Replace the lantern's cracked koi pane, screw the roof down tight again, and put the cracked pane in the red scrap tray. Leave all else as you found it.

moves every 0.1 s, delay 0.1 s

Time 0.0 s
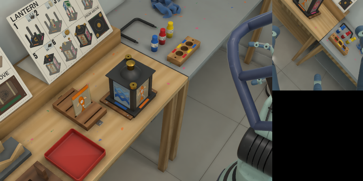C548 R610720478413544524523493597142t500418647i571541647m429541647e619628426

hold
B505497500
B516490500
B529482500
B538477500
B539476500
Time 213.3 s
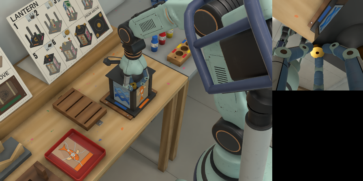C548 R498732464500600500549500587019t500482647i512512646m486511646e547617415

Ri482489489
Rt500509496i491494495m509491494
R500499500t500501500i500500501m501500500
Rt500498500i502501500m498501500
Rt500496500i503502500m496501500
Rt500490499i510504499m490504500
Rt500478499i522509500m478509500
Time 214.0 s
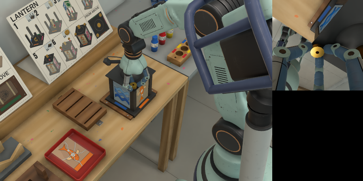C548 R498732464500600500549500587024t500479647i513514646m484513646e547617415

Ri521507500m481508500
hold
Rt500496500i509503500m495502500
Ri508503501
Ri508504501
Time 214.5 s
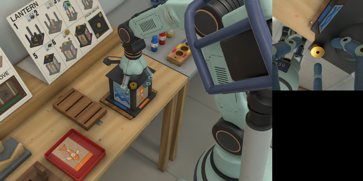C548 R498732464500600500549500587067t500457646i534518646m463522646e547617415

hold
R500497501i507506501
R500490501i507506501
R501483500501496501500i506506501
R502477498504490503500i501502500
R504476496507483506500i497498500
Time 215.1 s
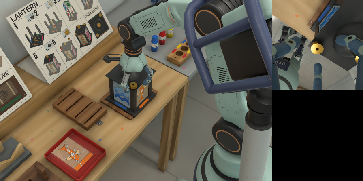C548 R498727464499600501547500588073t500457646i541524647m463522646e550616413

R506479494510477508500i496497500
R507482494512473508500
R507485493514473507500i498499500
R507487494515474506500
R508487494516474505500
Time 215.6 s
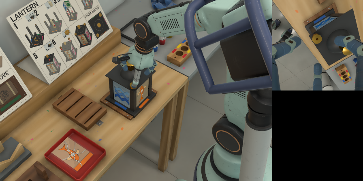C548 R501716462482597516507485599070t500457646i538522647m463522646e565611399

R505491496511482503500
R502496498505492501500
hold
hold
hold
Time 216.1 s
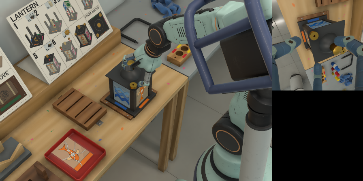C548 R503712460471592526482468593070t500457646i538522647m463522646e573611390

hold
hold
hold
hold
hold
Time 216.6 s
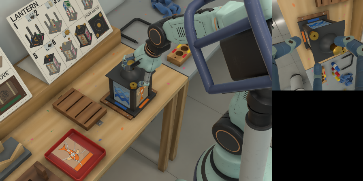C548 R503712460471592526482468593070t500457646i538522647m463522646e573611391

hold
hold
hold
hold
hold
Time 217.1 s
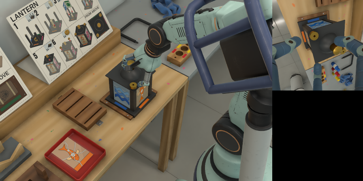C548 R503712460471592525482468593070t500457646i538522647m463522646e573611391

done
